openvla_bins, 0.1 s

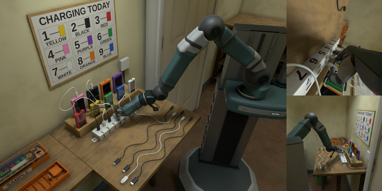R -127 72 1071, -72 7 69, -57 51 -65, 4, tips 18 31 107, 19 56 110, 7 45 64. Base. Camera 749, 0 -81 -59

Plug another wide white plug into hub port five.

128 129 129 128 128 128 0 128 128 128 128 128 128 128 128 128 128 128 128
